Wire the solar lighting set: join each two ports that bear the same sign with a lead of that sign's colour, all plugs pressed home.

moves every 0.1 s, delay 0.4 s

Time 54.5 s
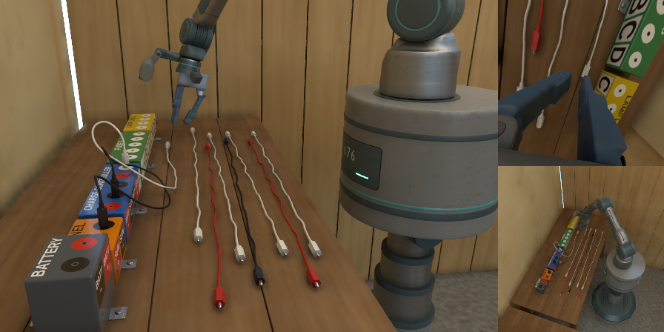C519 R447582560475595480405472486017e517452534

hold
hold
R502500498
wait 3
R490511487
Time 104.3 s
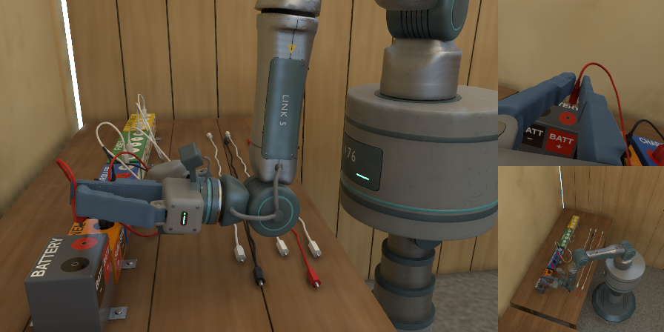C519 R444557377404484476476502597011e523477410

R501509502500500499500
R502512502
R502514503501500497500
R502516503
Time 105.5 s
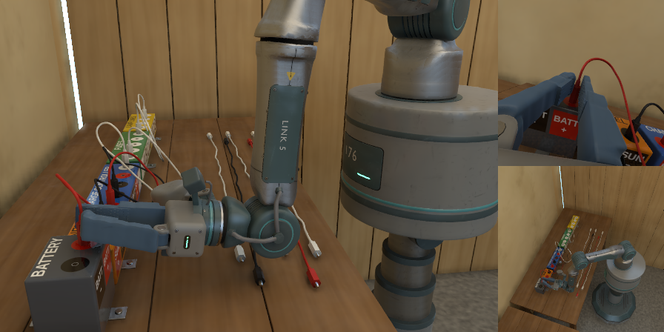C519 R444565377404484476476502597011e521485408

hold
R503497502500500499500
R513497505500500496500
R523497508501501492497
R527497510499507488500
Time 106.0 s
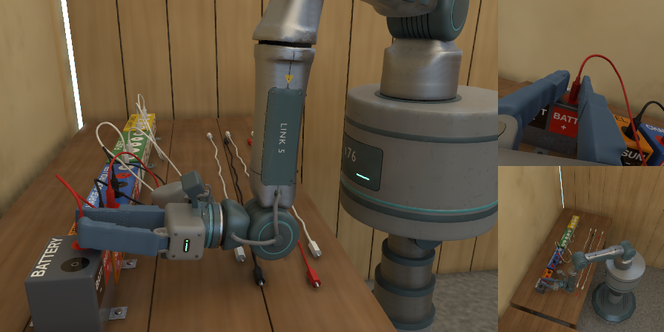C519 R444567377404485476476501597020e521485408

R526498510496515484500
R527498511493521481500
R529498512492523479500
R530497514491524477500
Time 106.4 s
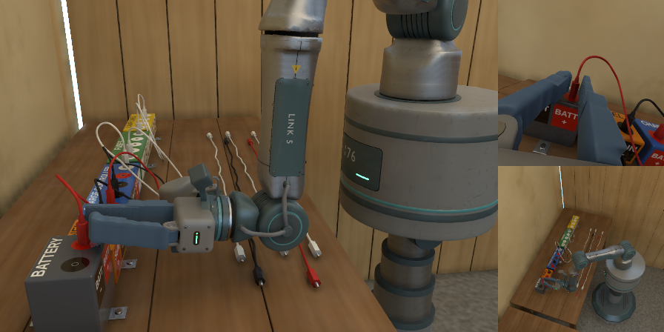C519 R449566379403490476476502597017e524480408

R530497514490524476500
R530496513490524476500
R530495513490524476500
R530495514489523476500
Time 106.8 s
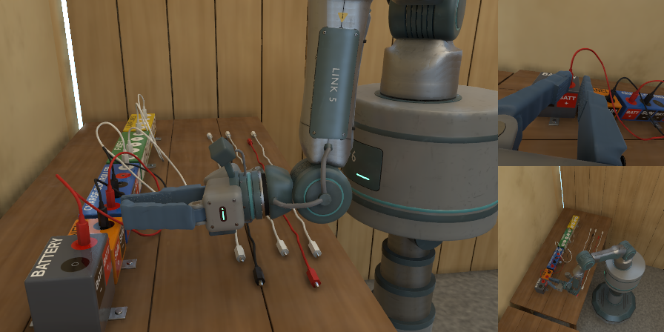C519 R459564383401513501502512599017e538465403

R530496515488523476500
R529499516488523476500
R529504516489523476500
R526511516489522476500
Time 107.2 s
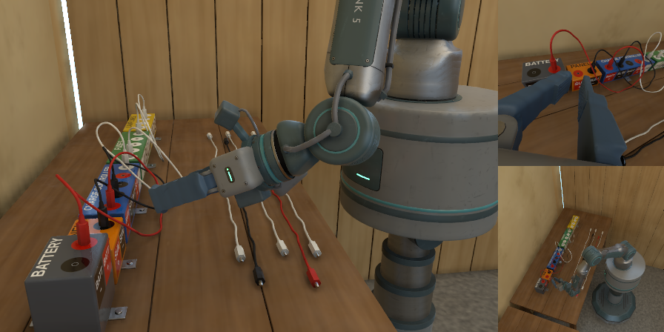C519 R471562389415545528539517590017e547449407

R522519515488522476500
R518525513488523475500
R515528510488523476500
R512530507488522476500
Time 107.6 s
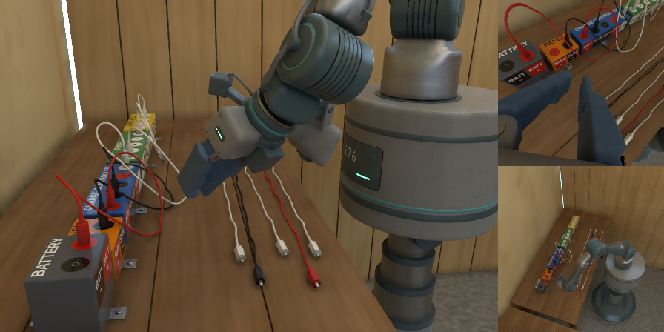C519 R483562395446574541570512570017e548438416

R510530504487521477500
R507527502489518480500
R505522501491514485500
R503513501495508492500
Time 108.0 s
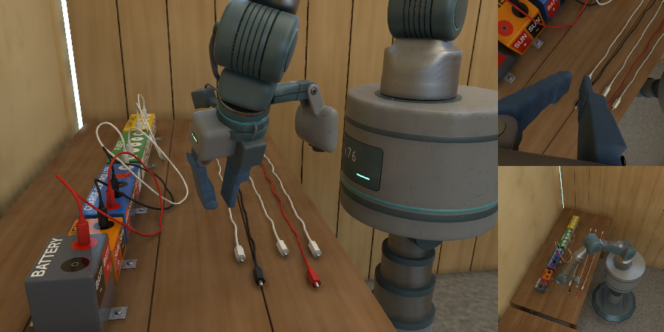C519 R491571400487591539589494544017e538439421

hold
hold
hold
R504511516500503500500
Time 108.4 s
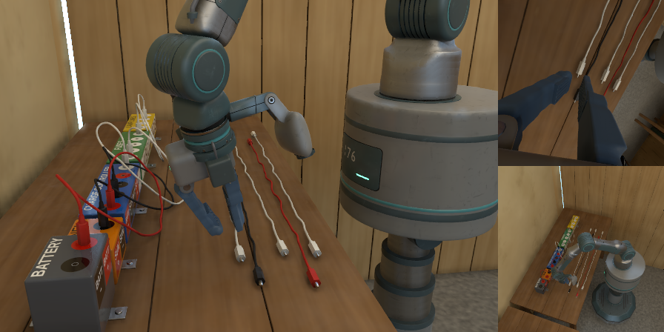C519 R494581401521594525593473523017e526448425

R507522529500505500500
R508528532500505500500
R505526522
R503521511500501500500
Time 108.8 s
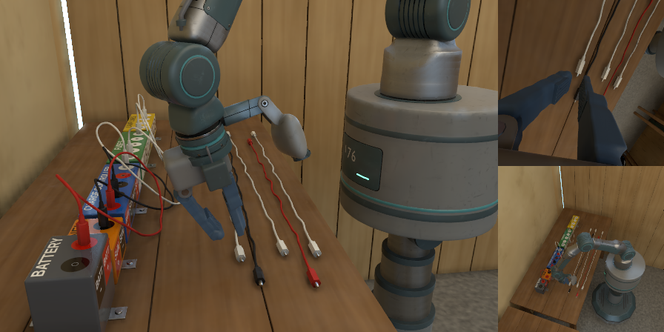C519 R495582401524594523593471521017e524448426

R501516504
R499512501
R498511501499500500483
R498508500
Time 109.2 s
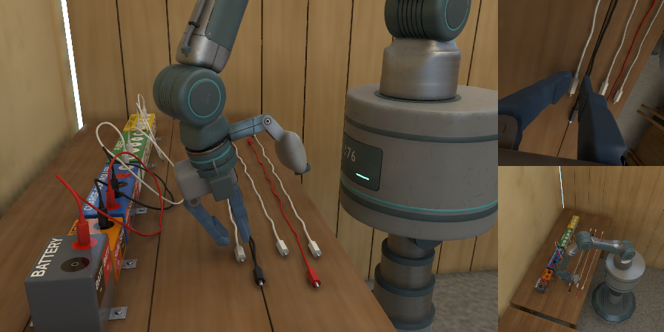C519 R497592411526594521594471516017e520451428

R498507500500500501500
hold
hold
hold
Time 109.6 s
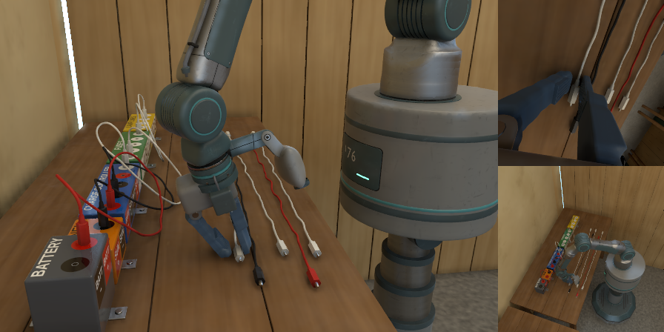C519 R497597412526594521594470516014e518455428

hold
R498499501
R499489502500502501500
R501473506498508495500
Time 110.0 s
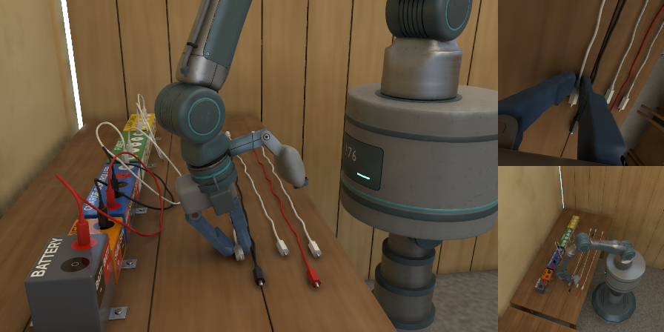C519 R497597412527594521594470516011e518455428

R501461511495516488500
R496456520492523482500
R492457527490526479500
R489460532490528478500
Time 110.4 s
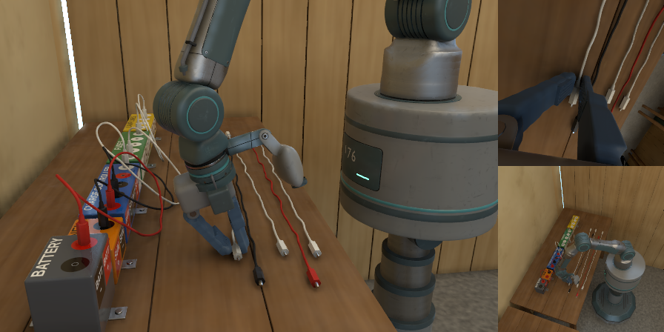C519 R496595412526594521594470515011e518454428

R488464535490528478500
R486467537489528477500
R485470538489528477500
R483473539489528478500
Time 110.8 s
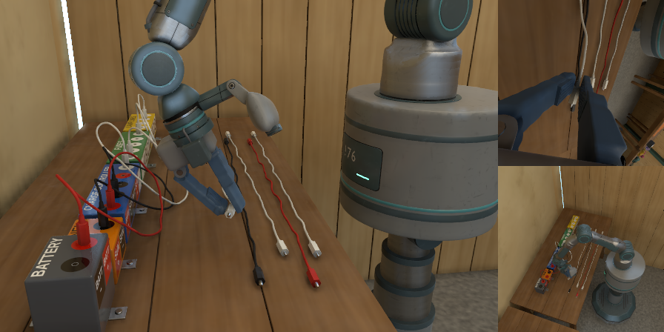C519 R495579419549587502587452493011e513447444

R482475539488528478500
R481476540488528478500
R479477541488528478500
R478479541488528478500
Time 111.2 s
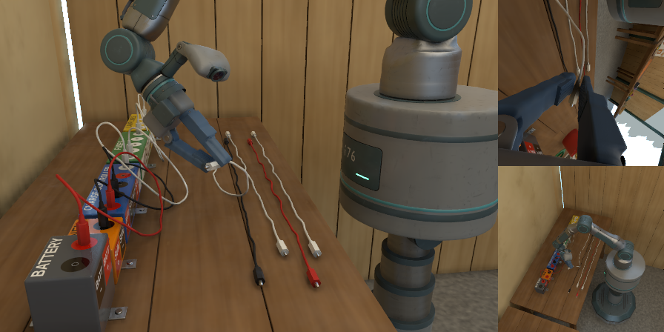C519 R489565433567567467560426471011e504449466

R477480541487528478500
R477481542487528478500
R476482543487528478500
R475484543487528479500
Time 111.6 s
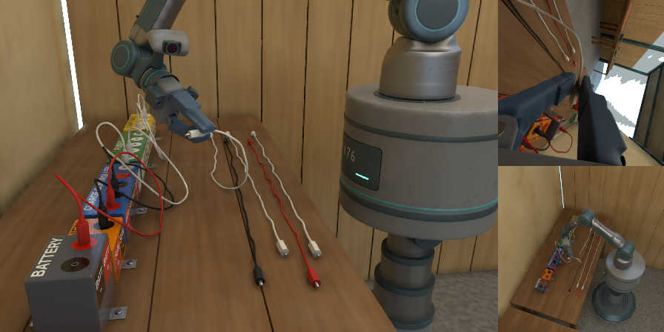C519 R480555449563539432522408468011e498456489

R473486543487527479500
R472487544487527479500
R472489545486527479500
R471491546485527479500
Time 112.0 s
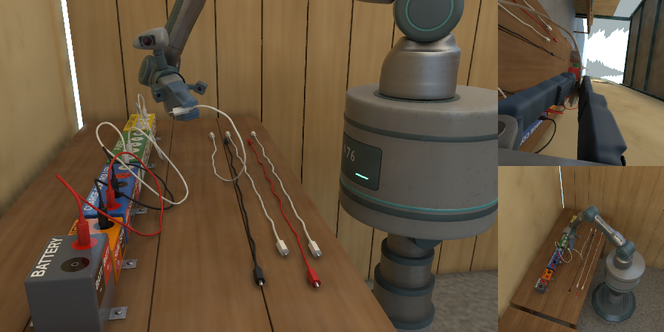C519 R470547466538508408482403484011e498465510

R470493546485527479500
R468495547484526479500
R468498547483526479500
R467503547482526479500
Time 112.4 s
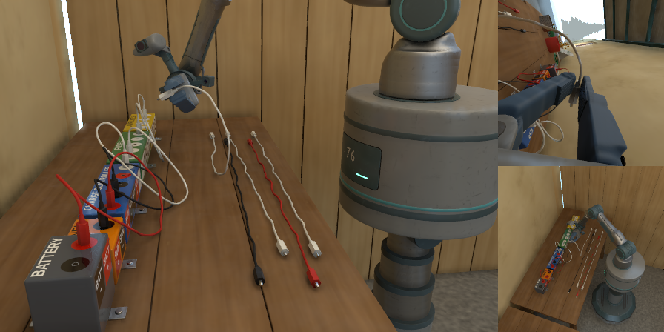C519 R458541484500485401453413514011e502471526

R466509546482526479500
R466517543482525479500
R467526538482525479500
R471538530482526479500
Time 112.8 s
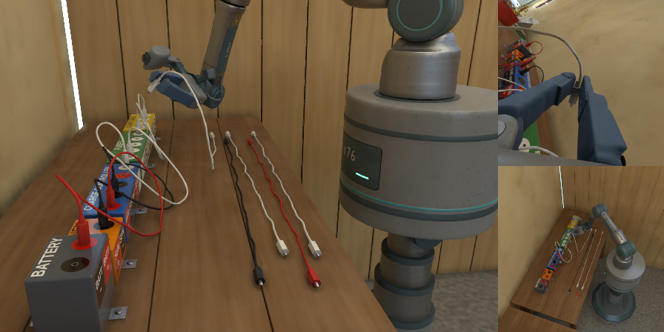C519 R445539504459470414441437550011e507474536

R477548521482525479500
R486548511485521482500
R493541504489515486500
R498525500494509492500
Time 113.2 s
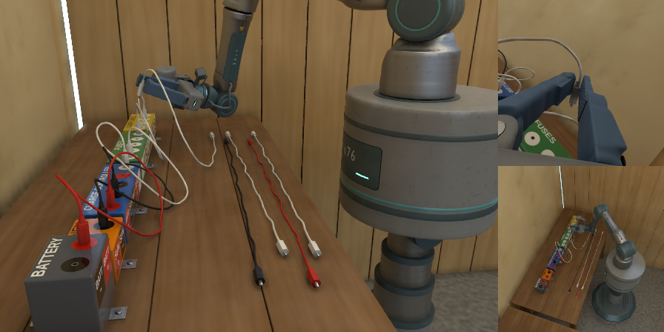C519 R431545522424469443451470582011e508478539

hold
hold
hold
hold
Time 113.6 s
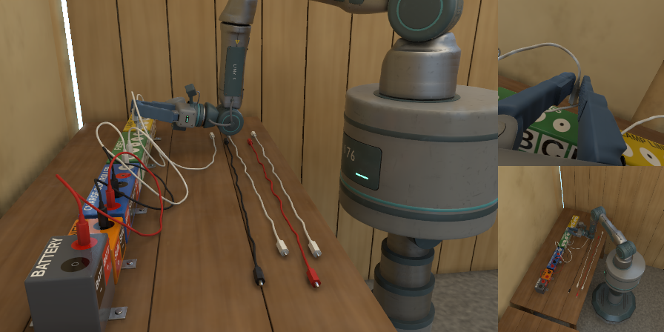C519 R424563528405481473473499596011e503483535

hold
R502500497
hold
hold
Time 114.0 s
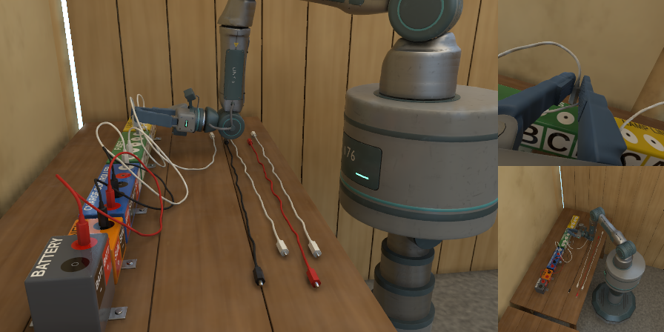C519 R424565528404484477476502597011e502484534

R501499499
hold
hold
R502505499
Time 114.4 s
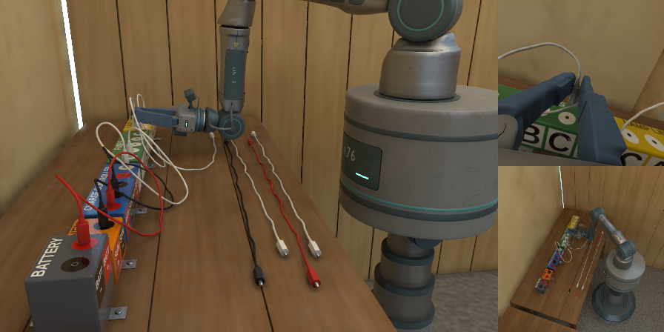C519 R424565528404484477476501597011e502484533

R502510499
R502512499
R503510500
R510508501
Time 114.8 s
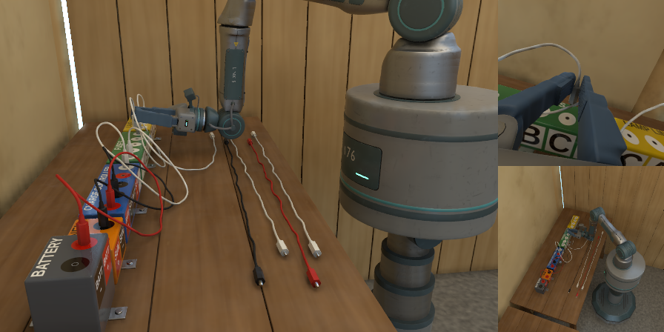C519 R424565528404484477476501597011e502484533

R515505503
R507503508
R493501512
R482501506
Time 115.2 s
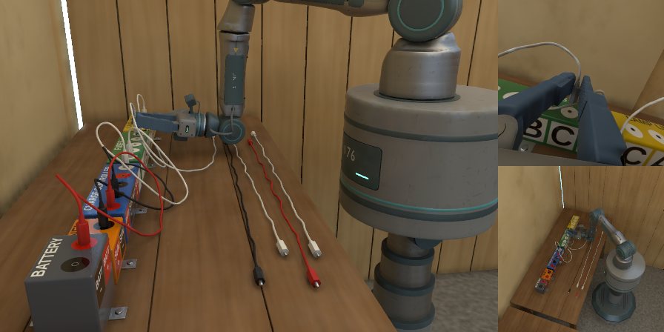C519 R424569528404484477476501597011e502488534

R481500495
R488500483
R499499478
R513500483
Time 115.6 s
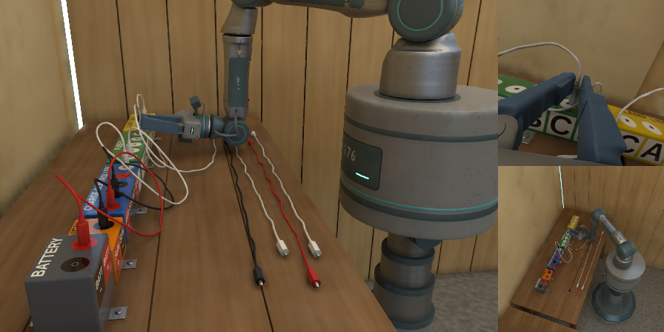C519 R426571531404483476476501597011e503489536

R521500491
R521500503
R515500511500499500500
R500499510
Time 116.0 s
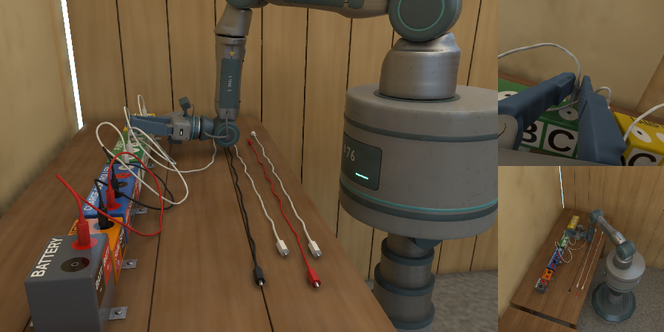C519 R421571526404484477476501597011e500489531

R488498506
R488498500
R496500500
R501502500
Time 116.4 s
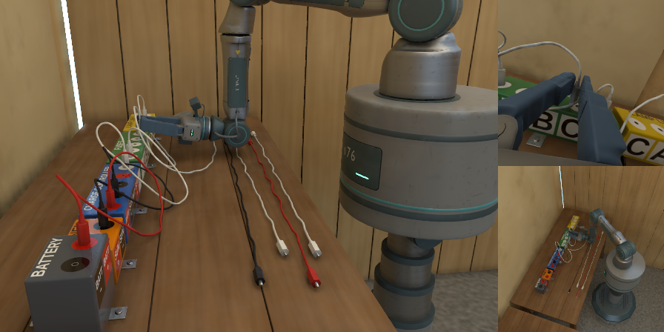C519 R428571526404484477476502597011e502488534

R502503500
R501505500
R501507500
R502510500
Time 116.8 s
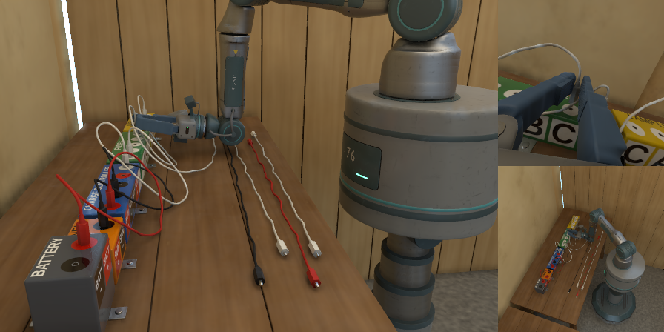C519 R424570527404484476476501597011e501488534

R503511500500500499500
R502513500501501498500
R502515500501501496500
hold
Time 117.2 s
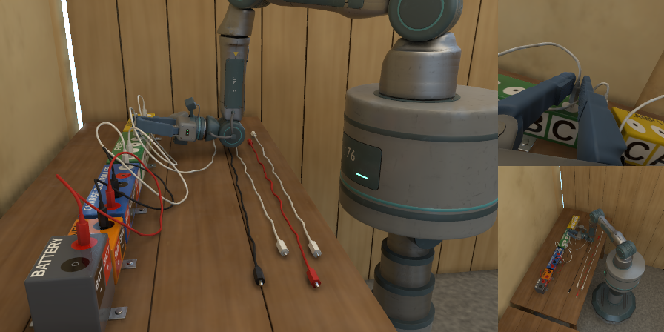C519 R424572528404484476476501597011e501490534

R502511500
hold
hold
R502507499501500499500
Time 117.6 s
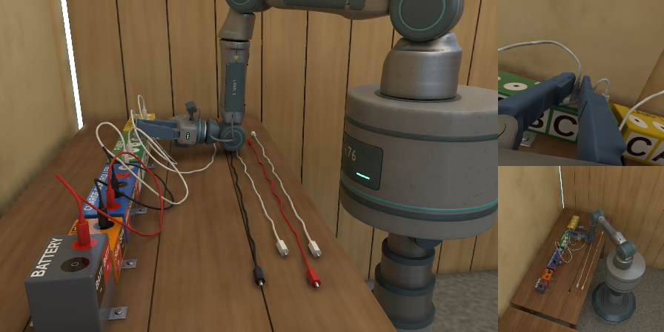C519 R424574528404484477476502597011e501492534

R501504499501500500510
R501503499500500500509
hold
hold
R502499499501500500500
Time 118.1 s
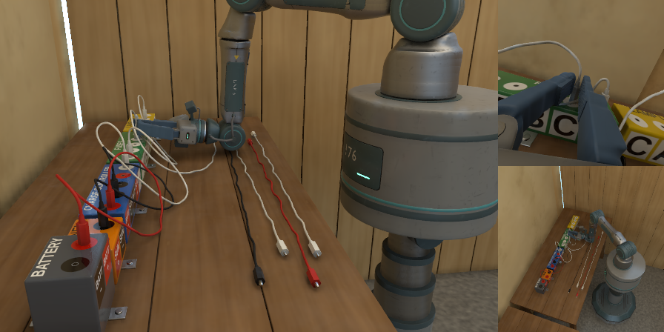C519 R424574528404484477476502597011e501492534

hold
hold
hold
R513499503501500496500
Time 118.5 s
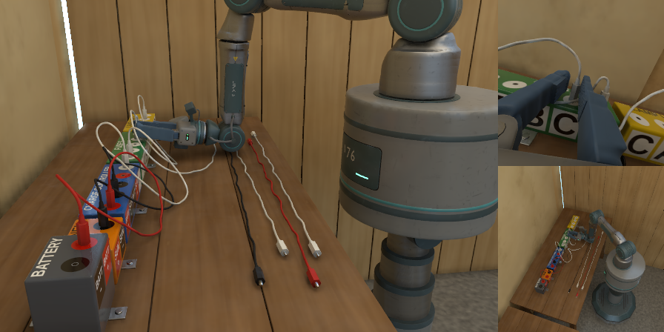C519 R424575528404484477476502597020e501492534

R525497506503499492497
R537494510509494490500
R542493512516489490500
R545489518522484489500
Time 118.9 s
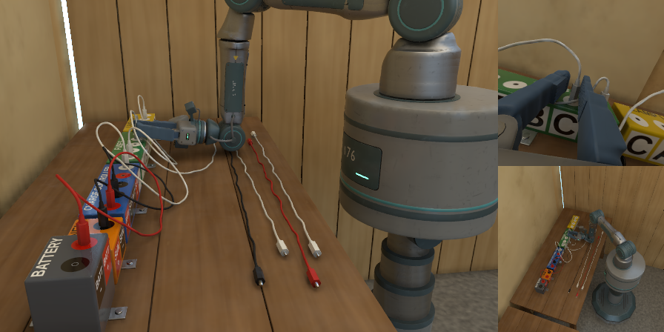C519 R424574528404485477476502597020e501492534

R546486522526481488500
R543483529528480487500
R539482534528480487500
R533483540529480487500
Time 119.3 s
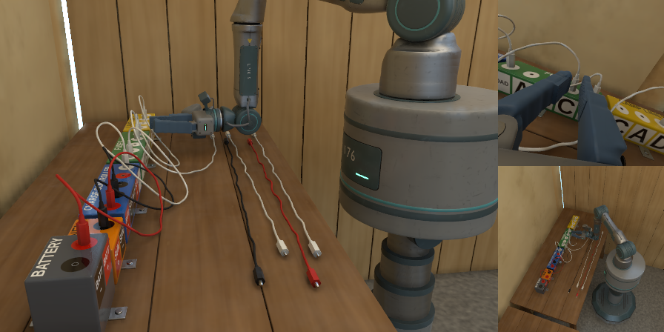C519 R437572531405500469469494595017e510480543

R529487544529481487500
R525492549529481487500
R522498552529481488500
R518507554530482488500
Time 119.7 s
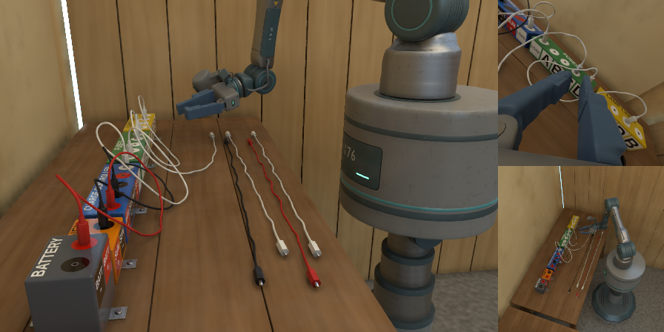C519 R454566542418530451443469576017e528458551

R516517552530482487500
R513529548529482486500
R511537541528483486500
R508539530524485489500
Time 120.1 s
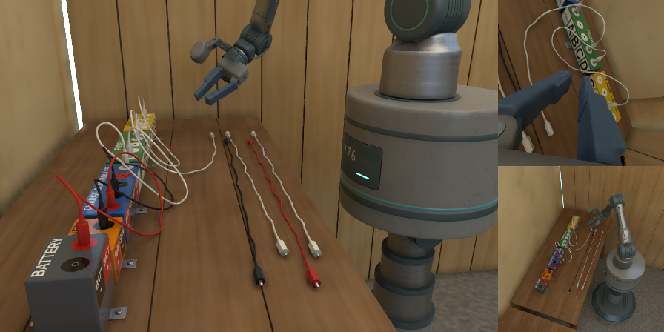C519 R464563561439562450421456542017e537446550

R505534517519488492500
R502522507511493495500
R501508502505498498500
hold
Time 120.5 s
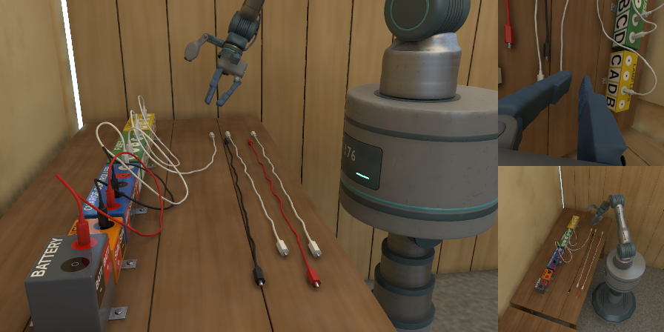C519 R470573581464587467407463504017e535449550

R501500500
R500503497
R499512486500497500500
R498521474500495500500
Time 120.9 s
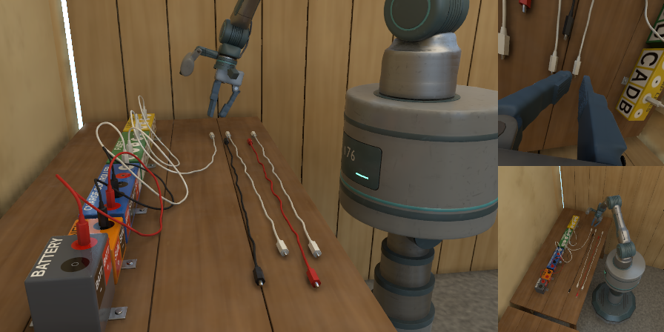C519 R471582586474594479405471487017e531453550

R497526473500495500500
R498525481
R500521491
R502516497
